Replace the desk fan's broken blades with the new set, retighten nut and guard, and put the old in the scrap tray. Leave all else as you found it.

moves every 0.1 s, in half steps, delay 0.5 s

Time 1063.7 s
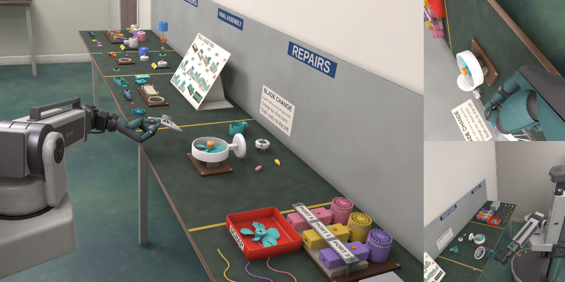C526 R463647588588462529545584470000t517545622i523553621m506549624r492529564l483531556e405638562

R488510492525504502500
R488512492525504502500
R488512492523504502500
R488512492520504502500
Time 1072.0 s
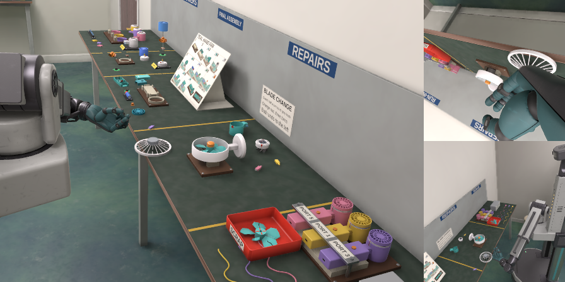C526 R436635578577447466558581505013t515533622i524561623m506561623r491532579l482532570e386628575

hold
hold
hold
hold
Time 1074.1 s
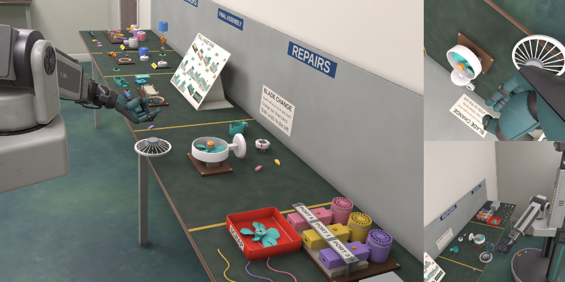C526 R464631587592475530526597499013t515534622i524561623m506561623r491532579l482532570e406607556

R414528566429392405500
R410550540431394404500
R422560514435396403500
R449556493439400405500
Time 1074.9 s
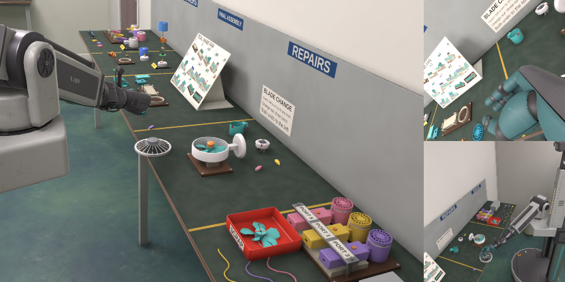C526 R440634615473528592594529519013t515533622i524561623m506561623r491532579l482532570e421604541

R570510450459448446500
R566506451465456456500
R557504456470466465500
R545500467478478474500
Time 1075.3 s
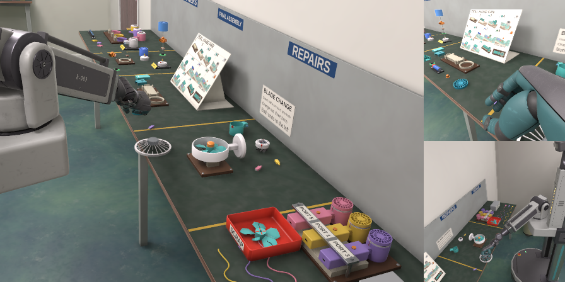C526 R439645609464582545567489573013t515533622i524561623m506561623r491532579l482532570e431601542

R530500477486486483500
R515498490
hold
R503500500500500500500
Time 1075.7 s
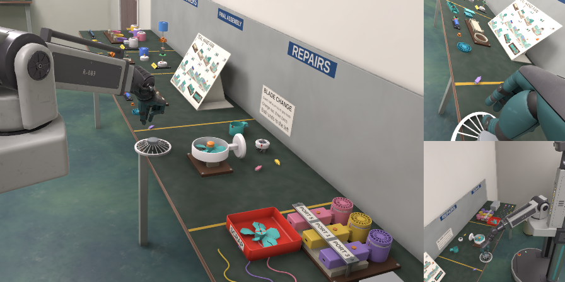C526 R454648596490599510532494595013t515533622i524561623m506561623r491532579l482532570e443593543

hold
Ri500501500
R500502500t500496500i500504500m500504500
R500506500t500493500i500508500m500508500
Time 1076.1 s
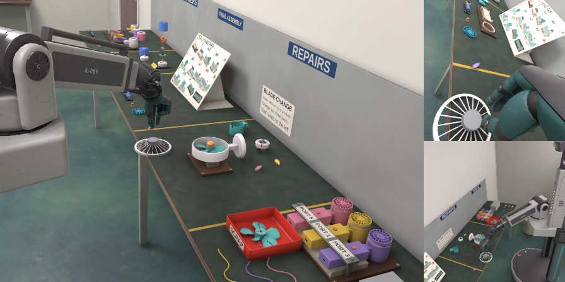C526 R459648592500600501523500597013t515533622i524561623m506561623r491532579l482532570e446591543

R502512499t500490500i500510500m500510500
R503518500t500489500i500511500m500511500
R503520500t500489500i500511500m500511500
R502520499t500492500
R502520499m500504500
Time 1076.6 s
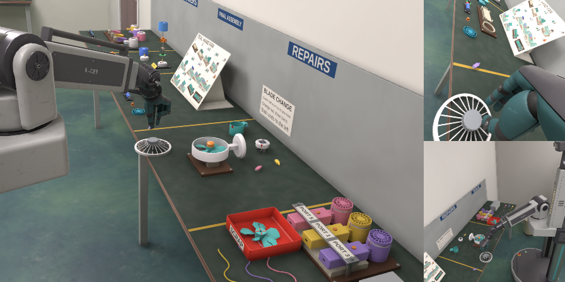C526 R459648592500600500523500597016t515532622i524563623m506563623r491532579l482532570e446591543

R501518502
R501520502
R502520499
R502520499
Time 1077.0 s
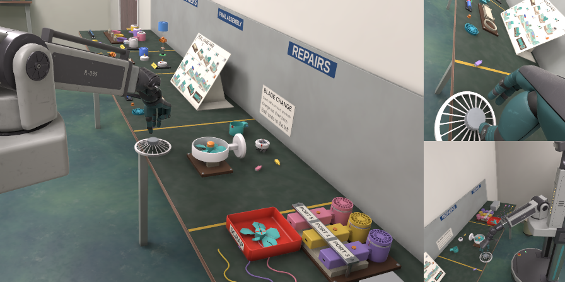C526 R459652592500600500523500597042t515519622i524577623m506577623r491532579l482532570e446594543

R502518499
R502520499
R503520500
R503516500
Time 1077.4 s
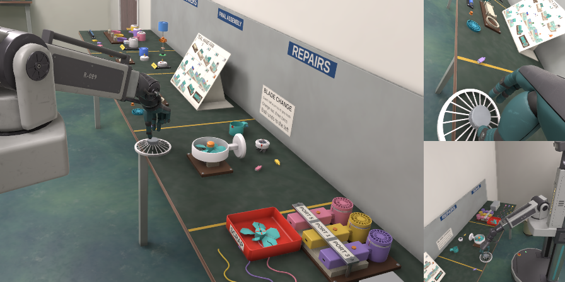C526 R459657592500600500523500597047t515516622i524579623m506579623r491532579l482532570e446598544

R502512499
R502508499
hold
hold
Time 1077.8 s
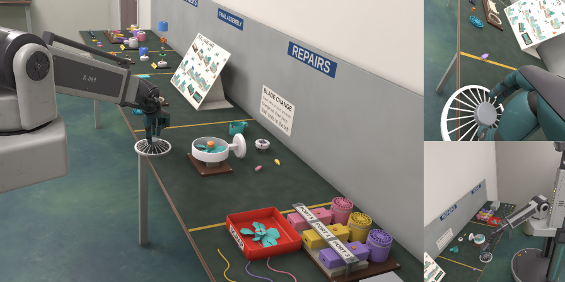C526 R459661592500600500523500597047t515516622i524579623m506579623r491532579l482532570e446601544

Rt500502500
Rt500505500i500496500m500496500
Rt500506500i500495500m500495500
Rt500504500i500495500m500495500
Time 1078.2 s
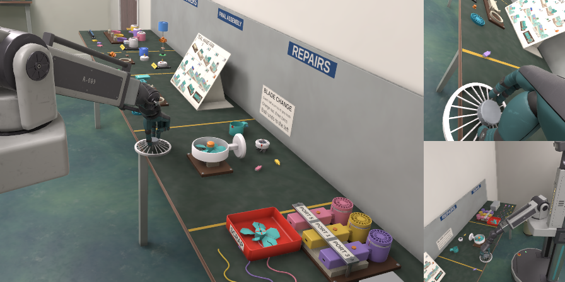C526 R459663592500600501523499597047t515516622i524579623m506579623r491532579l482532570e446604544

Rt500503500i500495500m500495500
Rt500503500i500495500m500495500
Rt500503500i500494500m500495500
Rt500499500i500496500m501500500
Rt501512497i499495499m500495498r500499498l500500499
Rt502524492i498490497m500490496r500499496l501499497
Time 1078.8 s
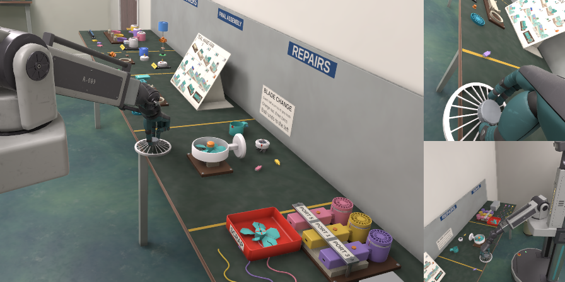C526 R459663592500600501523499597038t515522622i524575623m506574623r491532579l482532570e446604544

Rt503527491i498488498m499487496l501499496
R504496499i498488498r500499496l502499496
R504488499t503525491i498486497m499486495r500499496l502500496
R510482499500494500500t503526491r500499496l501500496
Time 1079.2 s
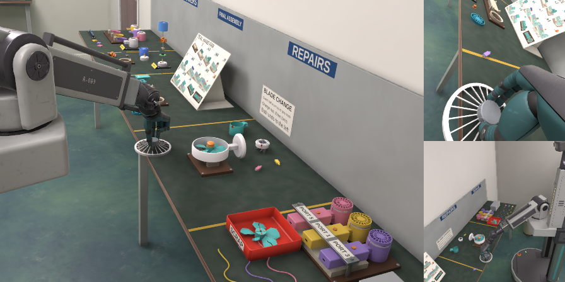C526 R459663592500600501523499597034t515521622i524570623m506571623r491532579l482532570e446604544

R518478500498486501500i498485497r500499496l501499496
R531476500498476501500t503527490r500499496l500499496
R540480500500468500500t503528490i498485497m500486495r500499496l500500496
R543482500500462500500t503529489i498484496m500485495r500499496
